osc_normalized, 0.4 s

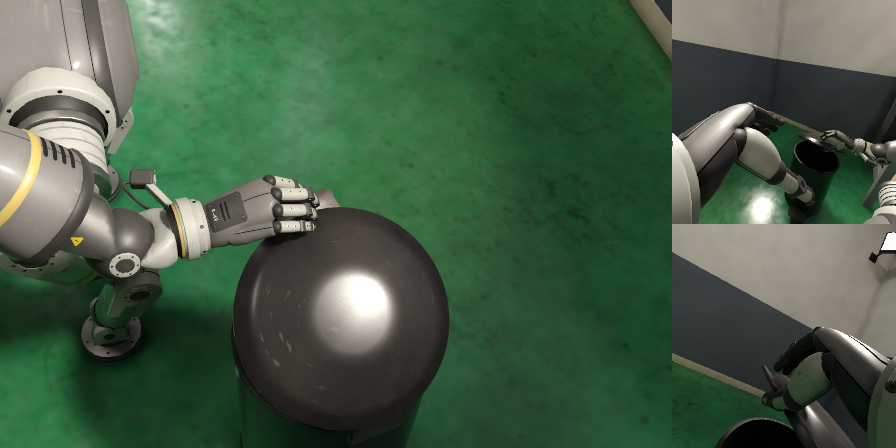R 413 -314 487, 74 22 -64, 67 -13 73, 29, tips 13 10 105, 18 49 106, 3 53 105, -10 51 102, -23 55 92. L 406 45 679, -35 -73 -58, -81 55 -21, 81, tips 13 10 103, 18 -89 104, 3 -89 105, -11 -90 102, -24 -88 86. Camera 272 -863 1236, 19 55 -81, 97 -25 5

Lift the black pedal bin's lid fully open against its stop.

[0.028, -0.231, 0.281, 0.257, 0.046, -0.313, 0.53, 0.000, 0.000, 0.000, 0.000, -0.034, 0.001, 0.000, -0.042, 0.006, 0.000, -0.035, 0.001, -0.001, -0.044, 0.000, 0.000, 0.000, 0.000, 0.000, 0.000, 0.000, -1.00, 0.000, 0.000, 0.000, 0.000, 0.000, 0.000, 0.000, 0.000, 0.000, 0.000, 0.000, 0.000, 0.000, 0.000, 0.000]
